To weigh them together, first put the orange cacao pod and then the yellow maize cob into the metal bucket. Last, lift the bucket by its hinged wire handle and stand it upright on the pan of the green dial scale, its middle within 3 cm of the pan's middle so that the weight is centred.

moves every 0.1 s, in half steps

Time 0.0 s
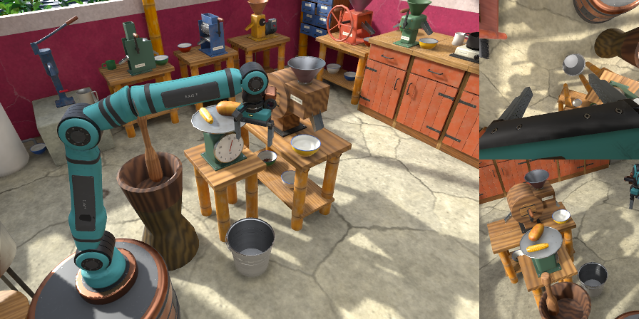C536 R509653488500600500410500544110

R496498500500500500492
R494500514500496500500
R491504536500490500500
R486508568500480500500
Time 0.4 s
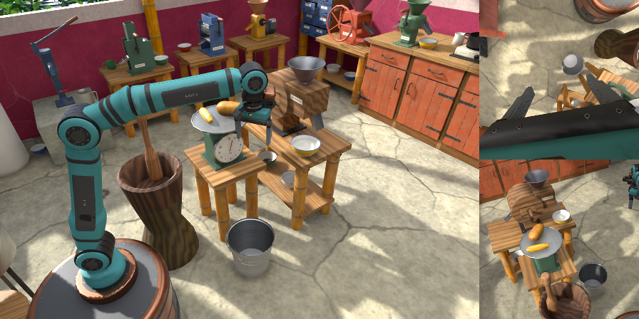C536 R509653491500600500409500541102

R481514599500470500500
R476518621500462500500
R474522633500460500500
R474522637502458500500
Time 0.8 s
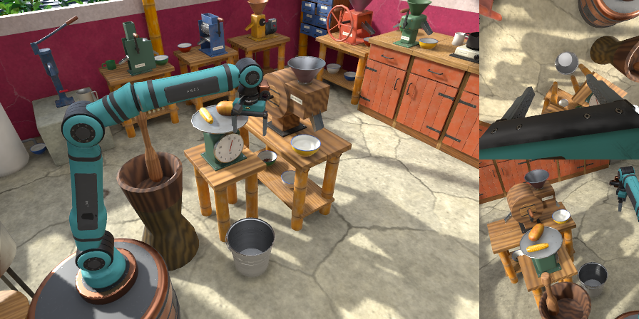C536 R506657510499600499402500522102

R474522639502458500500
R474522641502458500500
R474522641502458500500
R474524641502458500500
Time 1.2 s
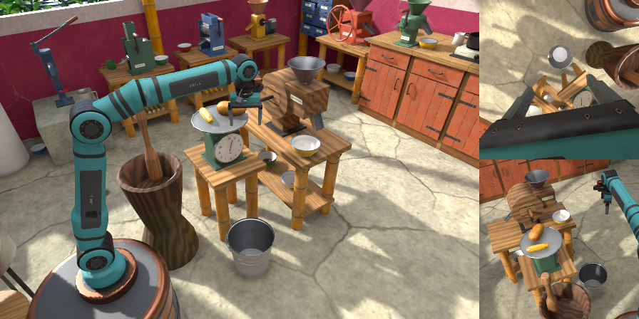C536 R502660531499600499400499501102

R474522641502458500500
R474522641502458500500
R474524641502458500500
R474522641502458500500
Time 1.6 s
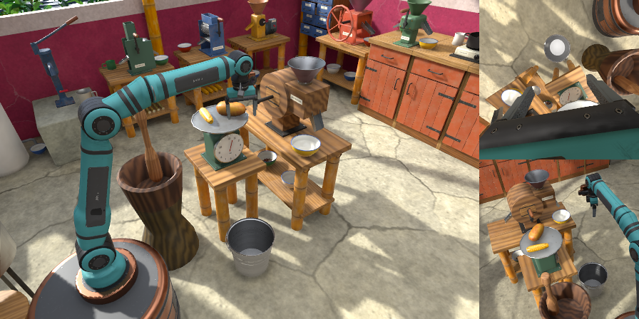C536 R498665554500600499403499477102

R474524639502458500500
R474524639502458500500
R474522639502458500500
R474522641502458500500
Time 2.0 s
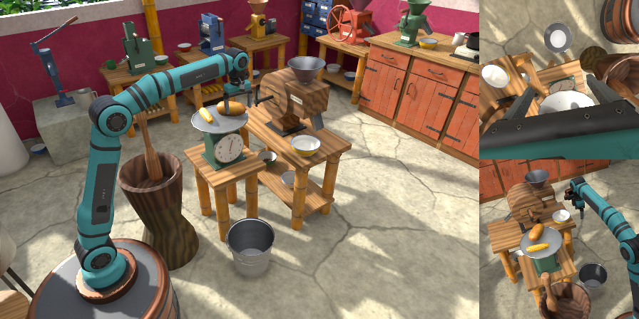C536 R494669580500600500413500451102

R474522641500458500500
R474524641500458500500
R474524641500458500500
R474524639502458500500
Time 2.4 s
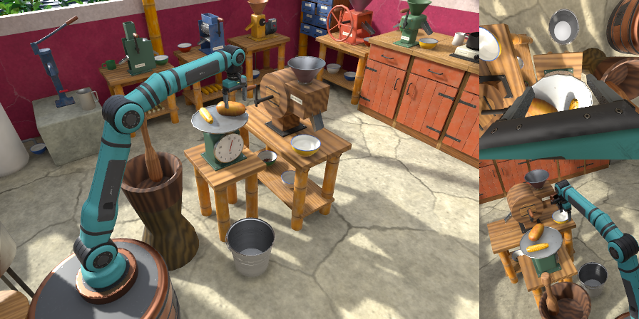C536 R490674604500600499427499432102

R474524639502458500500
R474526639502458500500
R474530639502458500500
R474536637502458500500
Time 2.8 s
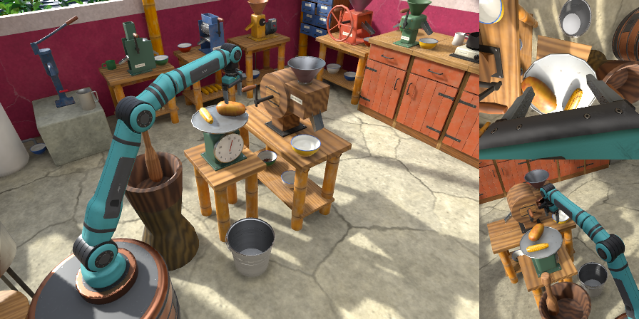C536 R486678627500600500446500416102

R474542635502458500500
R474546629500458500500
R476550621500460500500
R481544601500466500500
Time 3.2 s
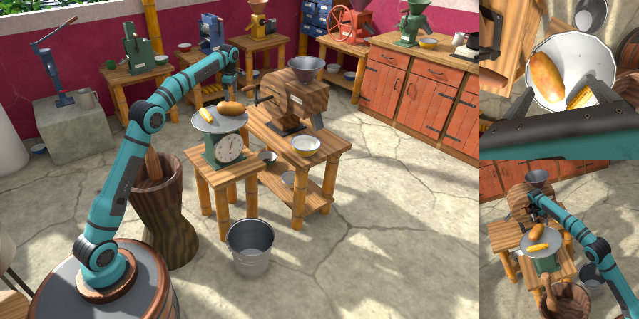C536 R483685646500600500464499407102

R484534578502474500500
R489520548502484500500
hold
R496502508
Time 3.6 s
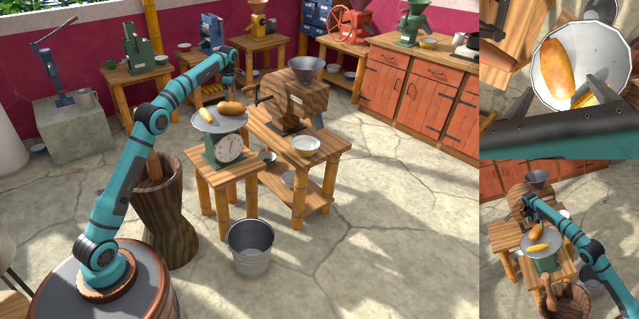C536 R481690657500600500476500403102

hold
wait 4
R496496498
R496494498
hold
